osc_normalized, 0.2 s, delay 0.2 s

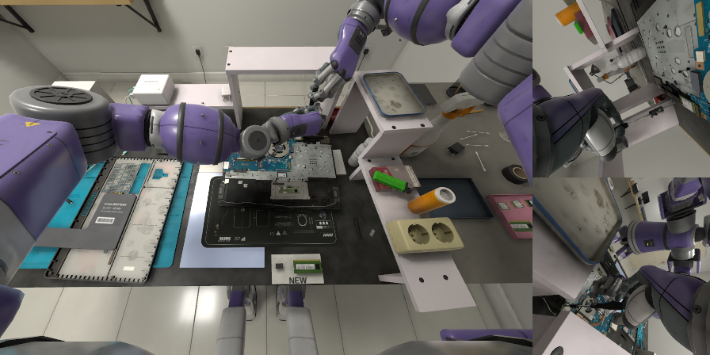R 560 -124 204, 7 56 -82, -99 11 -1, 21, tips 15 29 125, 23 65 125, 6 65 125, -10 40 66. L 566 -126 143, 95 -29 -15, 29 96 -5, 0, tips 17 -38 106, 19 -56 109, 7 -45 63, -10 -43 56. Base. Head 0 63. Camera 164 0 502, 46 0 -89, 0 -100 0

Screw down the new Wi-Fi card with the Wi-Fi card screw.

[-0.001, -0.007, 0.000, 0.000, 0.000, 0.000, 0.83, 0.000, 0.010, -0.003, 0.000, 0.000, 0.000, 0.000, -0.014, 0.001, 0.000, 0.000, 0.000, 0.000, 0.000, 0.000, 0.000, 0.000, 0.000, 0.99, 0.000, 0.000, 0.000, 0.000, 0.000, 0.000, 0.000, 0.000, 0.000, 0.000, 0.000, 0.000, 0.000, 0.000, 0.000, 0.000, 0.000]
